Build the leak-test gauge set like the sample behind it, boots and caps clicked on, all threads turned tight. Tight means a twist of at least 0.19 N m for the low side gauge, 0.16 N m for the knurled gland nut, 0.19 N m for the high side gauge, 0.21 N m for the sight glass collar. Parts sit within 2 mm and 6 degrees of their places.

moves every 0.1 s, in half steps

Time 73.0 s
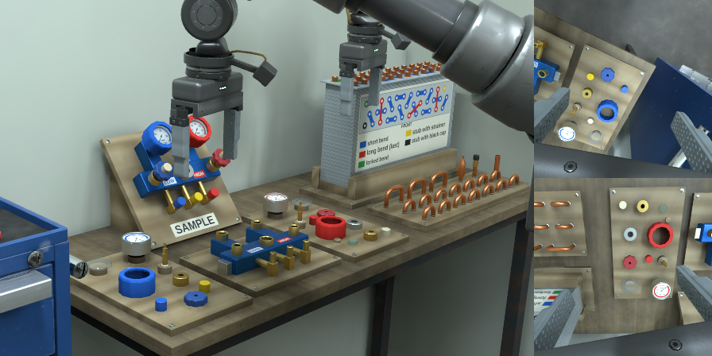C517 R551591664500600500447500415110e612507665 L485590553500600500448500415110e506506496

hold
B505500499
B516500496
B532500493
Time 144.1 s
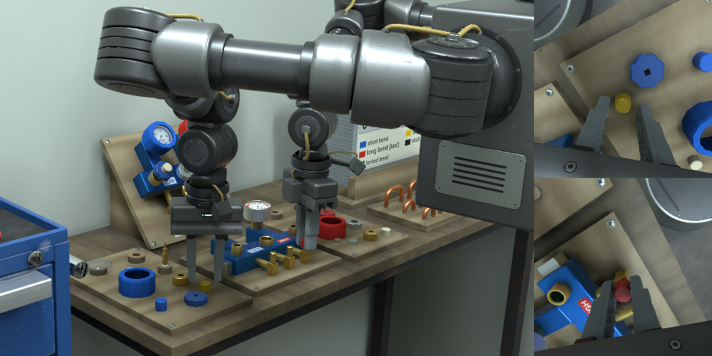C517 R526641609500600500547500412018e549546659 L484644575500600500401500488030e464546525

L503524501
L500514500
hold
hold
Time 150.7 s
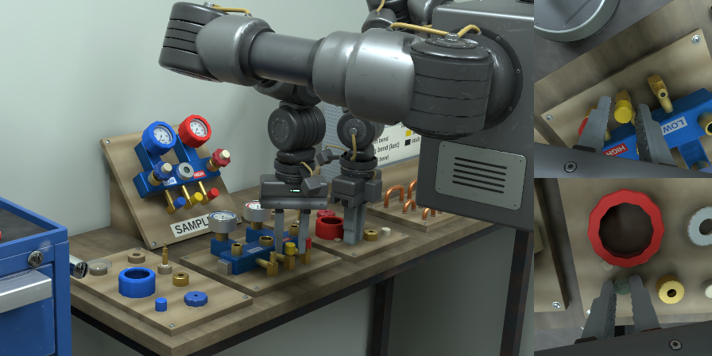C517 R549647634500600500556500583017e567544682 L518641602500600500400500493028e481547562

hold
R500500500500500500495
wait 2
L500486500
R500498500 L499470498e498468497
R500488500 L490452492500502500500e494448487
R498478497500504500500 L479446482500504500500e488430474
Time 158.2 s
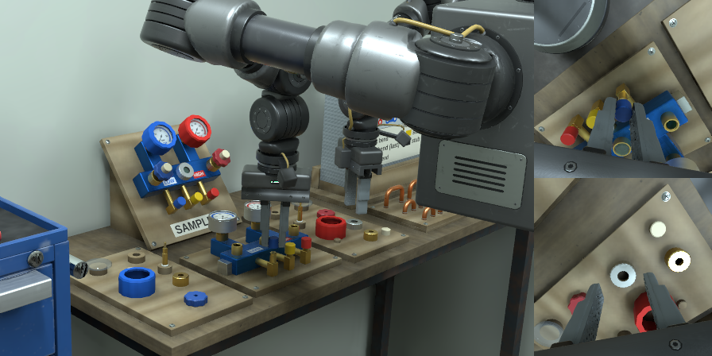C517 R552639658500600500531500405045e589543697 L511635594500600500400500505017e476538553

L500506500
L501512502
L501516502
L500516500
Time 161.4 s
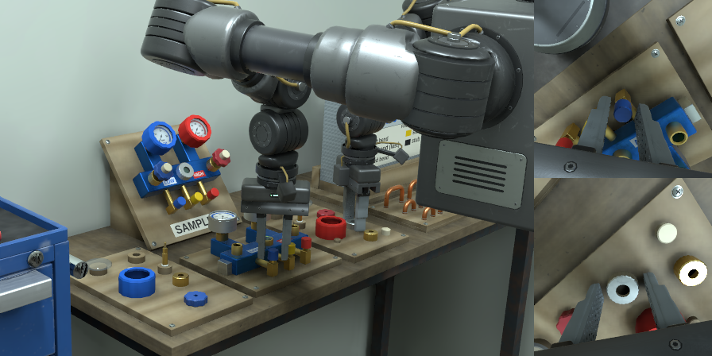C517 R552648658500600500531500405039e588550696 L511641594500600500400500505028e476543554

hold
hold
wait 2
R500488500 L500488500
R499476498500492500500 L500472500
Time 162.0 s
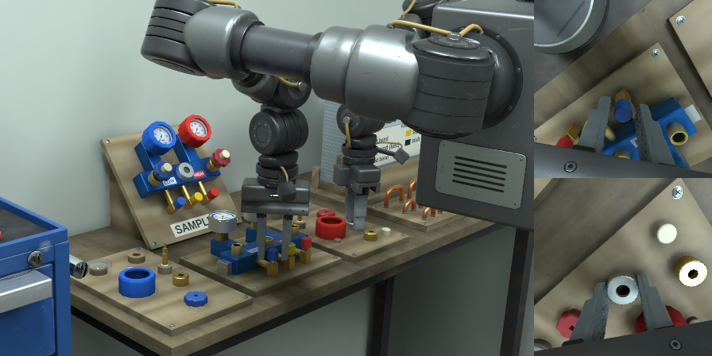C517 R552648658500600500531500405031e588549696 L511640594500600500400500505028e476542554

R491462489500452500500e490464495 L493452500500506500500
R482454479500406500500e477456486 L482442497500512500504
R465454463500382500500e457454473 L452446495500518500500e490448466
R452460447500378500500e442460461 L422462493500522500510
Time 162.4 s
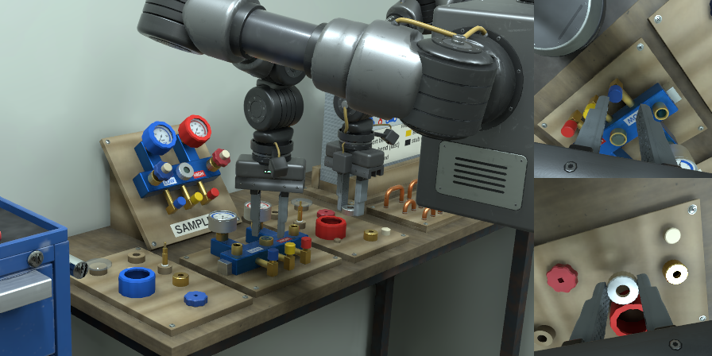C517 R548639654500600500576500436031e583541694 L507630594500600500401500513032e474534550

R443466441500378500500e434466452 L402480491500524500500
R441474438500376500500e433472448 L398494492500524500505
R442482440500378500500e436474444 L400504493500522500500
R441486438500378500500 L400508495498522501506
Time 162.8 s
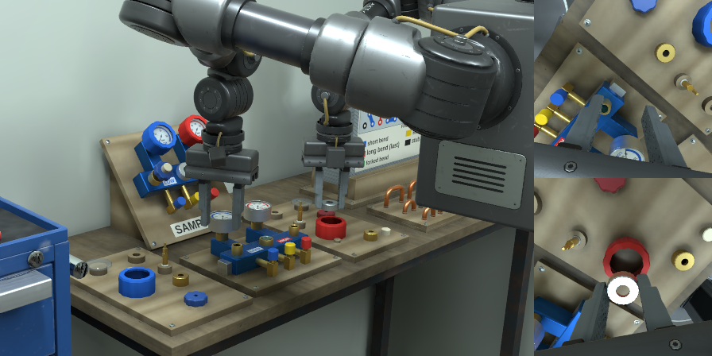C517 R536633641500600500598500518031e569535683 L486627593501600500404501529043e470530540

R441488438500378500500 L400514493498524501500
R440490436498376501500 L400516493501524502506
R440494436498376501500e446480430 L400520493501524502500
R440498436500376500500e447480425 L400522493500522500500
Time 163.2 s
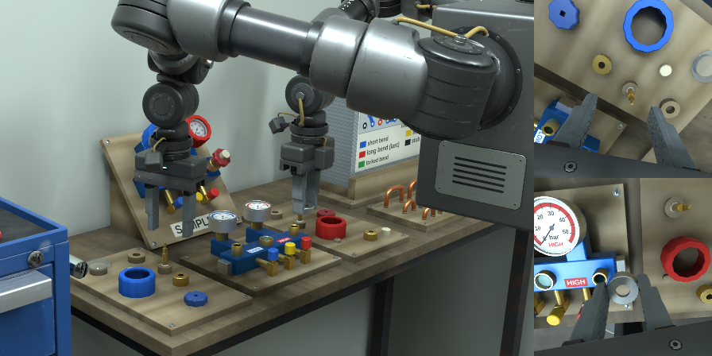C517 R524632628500600500550500587031e557531669 L466631591501600500411501545055e469533537

R440500436501376502500e450486423 L403524493500522500500
R444506438498376501500e455486419 L404526495501524502500
R449508447498378501500e463486427 L417526496501524502500e504534517
R459512458498380501500 L433524495501524502503e501540513
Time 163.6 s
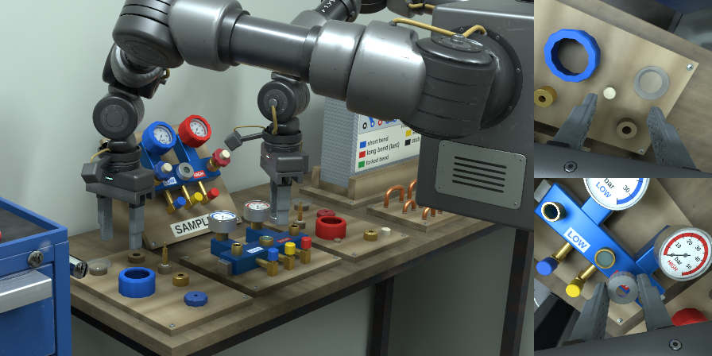C517 R512632616500600500464500593031e548528652 L446636590501600500419501559055e469538540

R474514471500400500500 L456520497501520502500e501534509
R488514484500422500500 L474516500499514503500e503524512
R494508494499456503500e493506493 L489506502e503512508
L498502501
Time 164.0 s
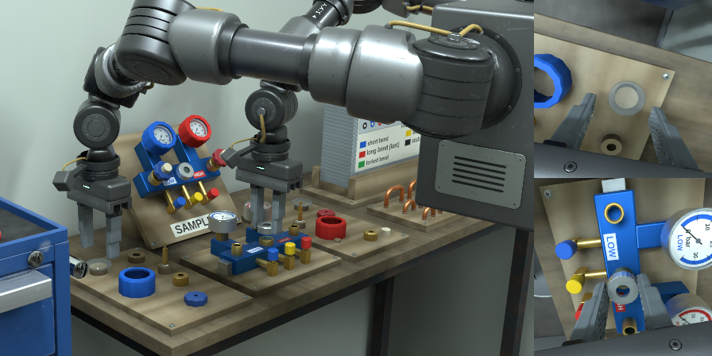C517 R508635611500600500420500560031e545528646 L439639590500600500426500567058e469543542

R501502502500498500500 L502502499500500500500
L500500500
hold
hold
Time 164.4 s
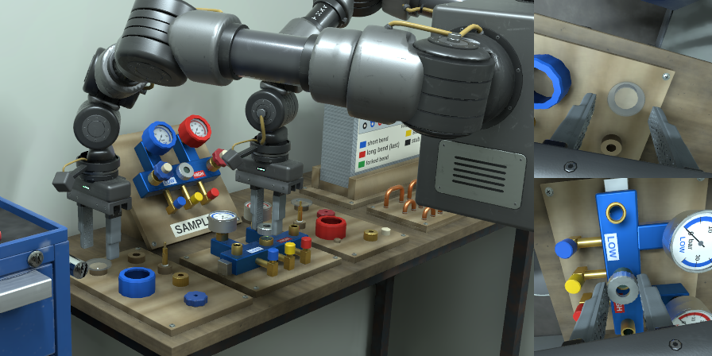C517 R508635611500600500419500559031e545529646 L439640590500600500426500567058e469544542

hold
R501506502
R500512500
R500514500
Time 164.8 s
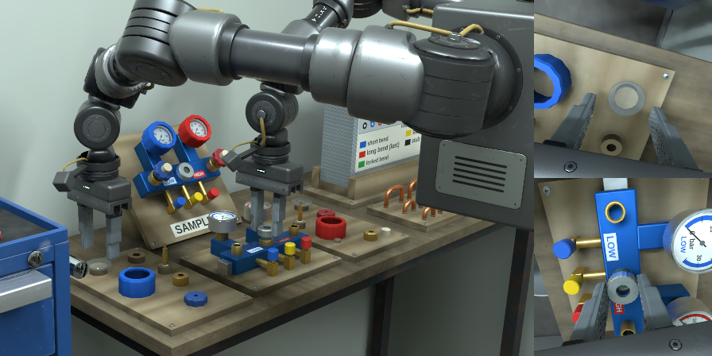C517 R508637612500600500419500559031e545530646 L439639590500600500426500567058e469544542

R500514500
R502512499
R502508499
hold
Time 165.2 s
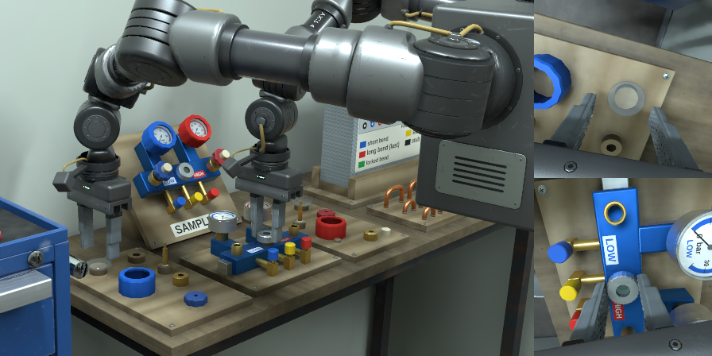C517 R508639611500600500419500559031e544532646 L439639590500600500426500567058e469544542

hold
R500502500500542500500
R500502500500586500500
R500502500500608500500
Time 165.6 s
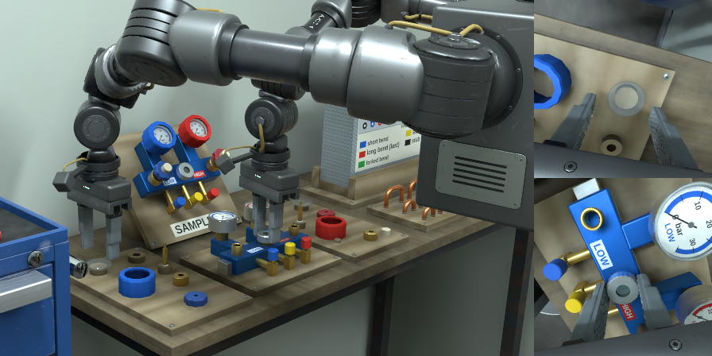C517 R508639611500600500447500585031e544534647 L439640590500600500426500567058e469544542

R500502500500610500500
R500502500500610500500
R500502500500608500500
R500502500500610500500e502524511
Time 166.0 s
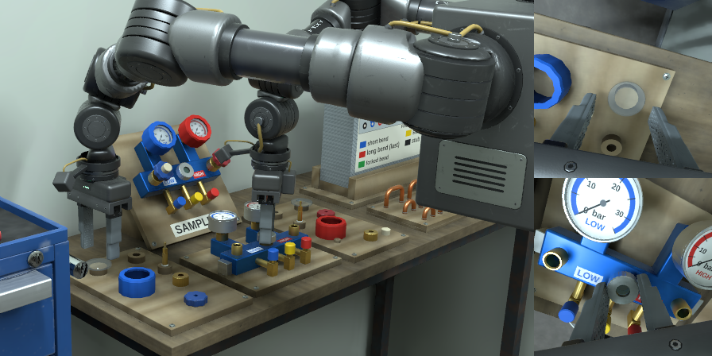C517 R508639611500600500521500598031e545540651 L439639590500600500426500567058e469544542

R500502500500610500500
R500502500500610500500
R500502500500610500500e503522508
R500502500500608500500e500504500
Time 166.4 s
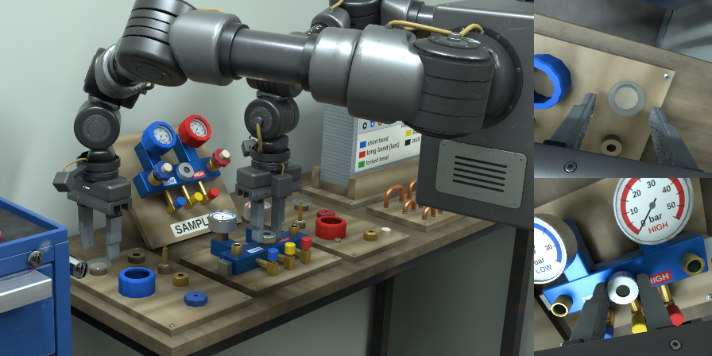C517 R508639611500600500583500555031e545545653 L439640590500600500426500567058e469544542

R500502500500608500500
R500502500500608500500e500500500
R501502502500608500500
R501502502500608500500e500494500
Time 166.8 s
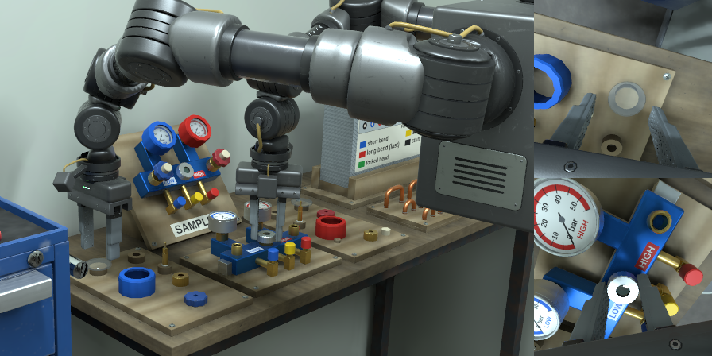C517 R508639611500600500598500482031e546545653 L439640590500600500426500567058e469544542

R501502502500610500500
R500502500500610500500e499498498
R500502500500608500500e499500498
R500502500500608500500e499496498
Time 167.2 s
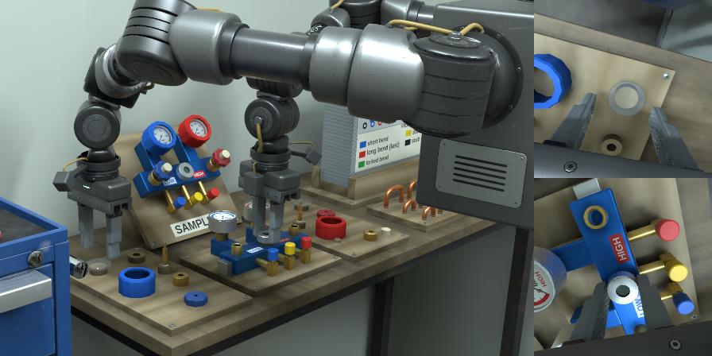C517 R508639611500600500557500418031e545545653 L439639590500600500426500567058e469543542

R501502502500608500500e501504502
R501502502500608500500
R501502502500602500500
R500502500500566500500
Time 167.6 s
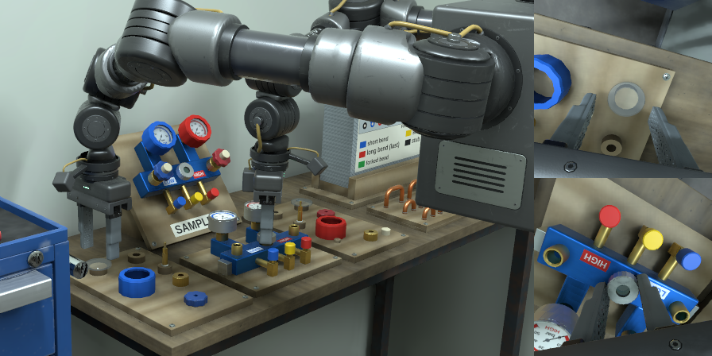C517 R508639611500600500488500401031e546548653 L439640590500600500426500567058e469544542

R500502500500526500500
Re499496498
hold
hold
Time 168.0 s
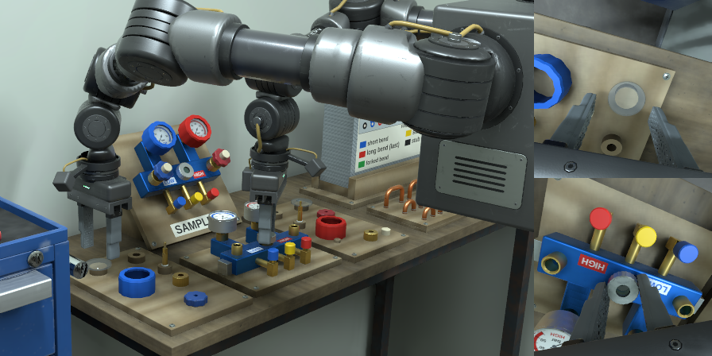C517 R508639611500600500483500401031e546548653 L439639590500600500426500567058e469544542

R501502502500498500510
R501502502500498500508
hold
hold
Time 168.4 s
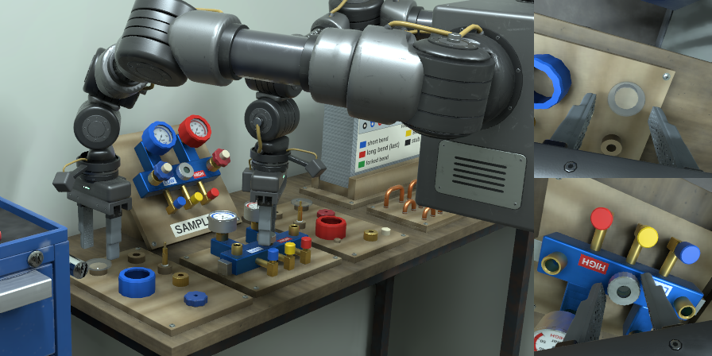C517 R508639612500600500484500401039e546548654 L439640590500600500426500567058e469544542

R500500500500492500500
R501498497500454500500
R501498497500412500500
R500500500500390500500e496470490
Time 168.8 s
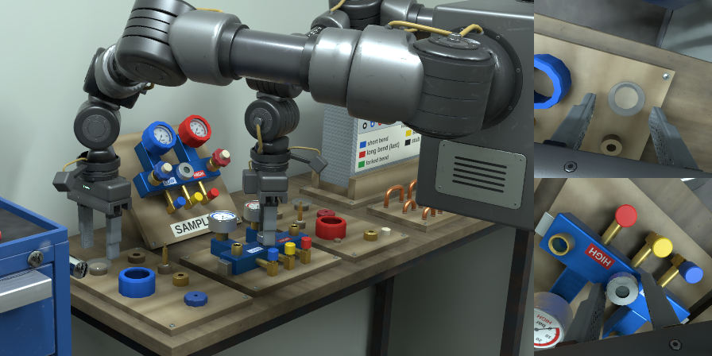C517 R508639611500600500524500403039e546546653 L439639590500600500426500567058e469544542

R501500502500384500500
R500498500500384500500
R500498500500384500500
R500500500500384500500e495470482
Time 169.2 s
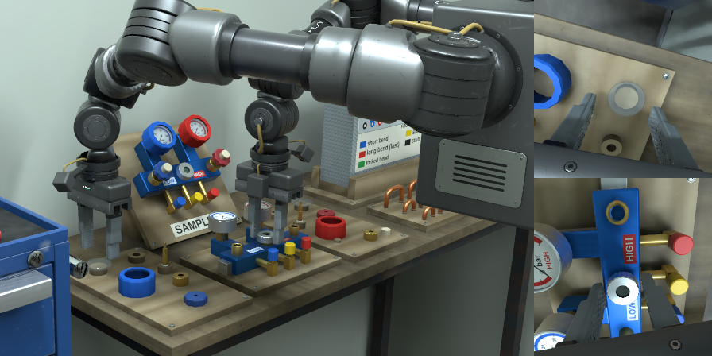C517 R508639612500600500588500452039e545540651 L439640590500600500426500567058e469543542

R500500500500384500500
R500498500500384500500
R502498499500384500500e497468481
R500500500500384500500e499482491
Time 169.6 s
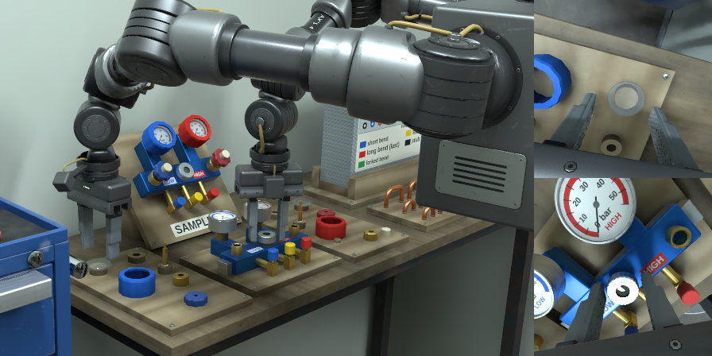C517 R508639611500600500594500533039e544534647 L439640590500600500426500567058e469544542

R500500500500384500500
R500500500500384500500e500500500
R500498500500384500500
R501500502500384500500e501500502
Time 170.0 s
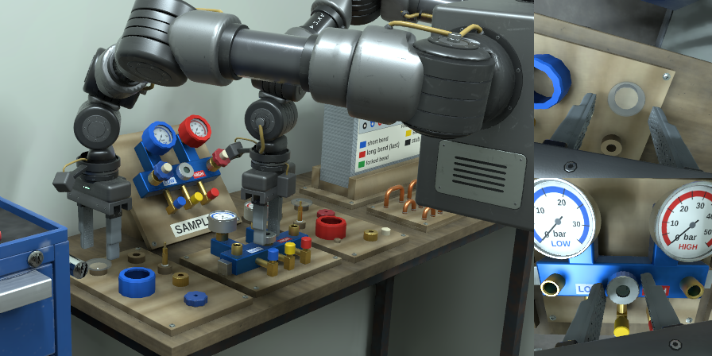C517 R508639612500600500539500592039e544533646 L439640590500600500426500567058e469544542

R500500500500384500500e502504506
R502500499498384501500
R500500500500384500500e500500500
R500500500500384500500e500500500
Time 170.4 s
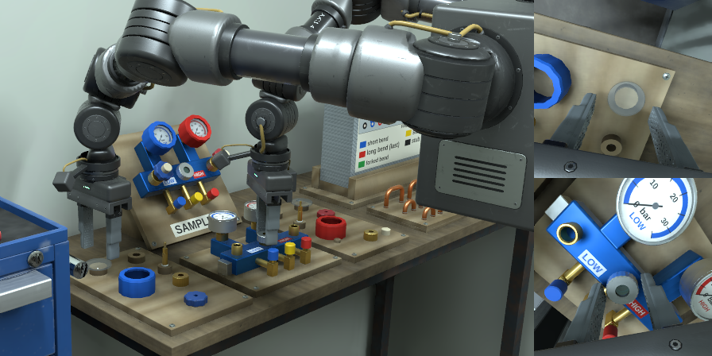C517 R508639611500600500459500591039e544532646 L439640590500600500426500567058e469544542

R500500500500384500500e500506504
R501498502500382500500e502504506
R500500500500384500500
R500500500500384500500e500500500
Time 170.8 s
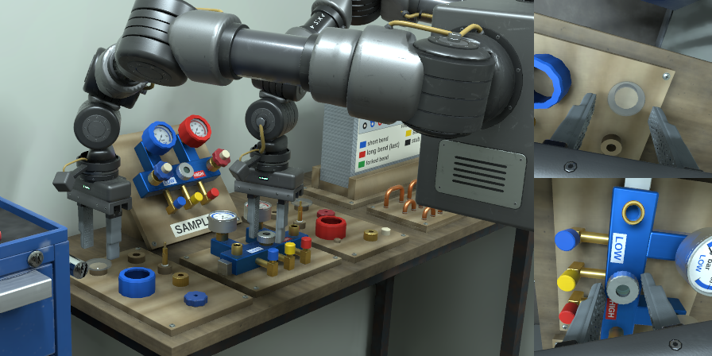C517 R508639612500600500405500532039e544533646 L439639590500600500426500567058e469544542

R500498500500384500500e500500500
R502500499500384500500e502504506
R500500500500392500500
R500500500500430500500
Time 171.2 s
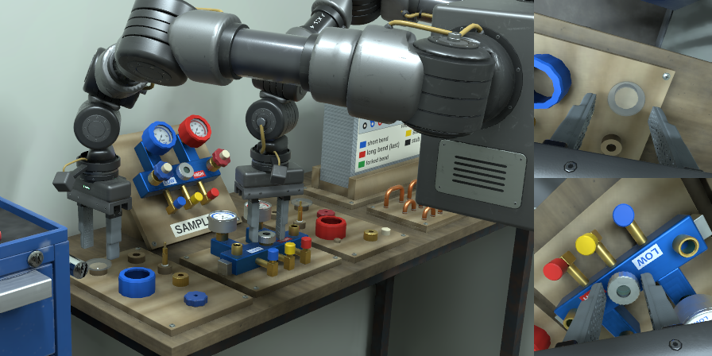C517 R508639612500600500410500456039e544533646 L439640590500600500426500567058e469544542

R500498500500472500500
hold
R500500500500500500483
hold
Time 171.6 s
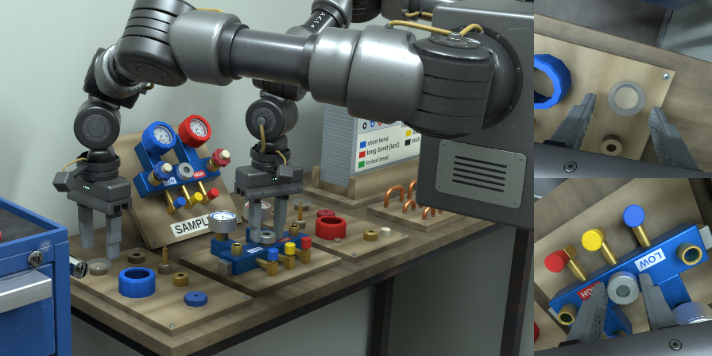C517 R508639611500600500413500451032e544532646 L439640590500600500426500567058e469544542

hold
hold
R500500500500508500500
R500500500500546500500
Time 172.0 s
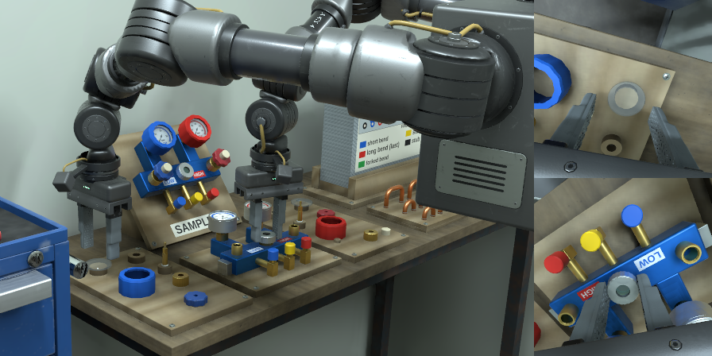C517 R508639611500600500411500455031e544532646 L439640590500600500426500567058e469544542

R500500500500588500500
R500500500500612500500
R500500500500616500500
R500500500500616500500
